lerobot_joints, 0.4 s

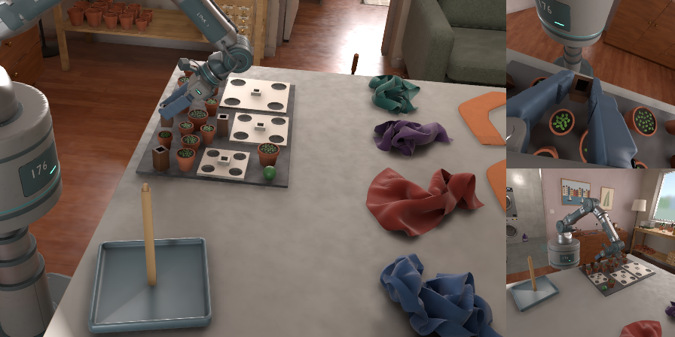R joints -29 52 88 10 87 9, 393 255 937, -72 -20 -67, -26 97 0, 28. Torso joints 225. Base. Camera 960 -966 1679, -21 79 -57, 96 29 5
{"j1.pos": -29.3, "j2.pos": 52.5, "j3.pos": 87.6, "j4.pos": 10.4, "j5.pos": 87.1, "j6.pos": 9.2, "grip.pos": 32, "t1.pos": 224.7, "forward.pos": 0.0, "left.pos": 0.0, "turn_left.pos": 0.0}

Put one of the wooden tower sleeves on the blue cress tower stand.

{"j1.pos": -26.4, "j2.pos": 45.1, "j3.pos": 89.4, "j4.pos": -2.6, "j5.pos": 93.8, "j6.pos": -2.4, "grip.pos": 19, "t1.pos": 224.7, "forward.pos": 0.0, "left.pos": 0.0, "turn_left.pos": 0.0}
